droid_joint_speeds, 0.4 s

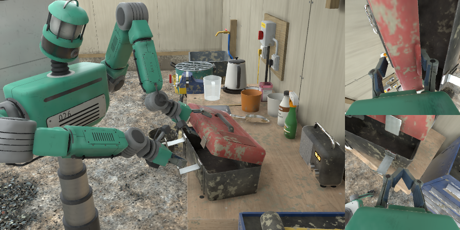R joints 107 25 63 108 52 20 -123, 547 30 1058, 42 70 -58, 86 -52 0, 0. L joints 149 -10 22 123 -96 -54 60, 515 255 1101, 61 58 -55, -39 -38 -84, 74. Torso joints 370. Base. Camera 1018 -780 1630, -49 78 -39, 86 52 -4

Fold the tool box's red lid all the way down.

[0.00, 0.00, 0.00, 0.01, 0.00, 0.00, 0.00, 1.00, -0.36, -0.01, 0.19, 0.06, -0.24, -0.46, 0.42, 0.37, -0.001, 0.000, 0.000, 0.000]
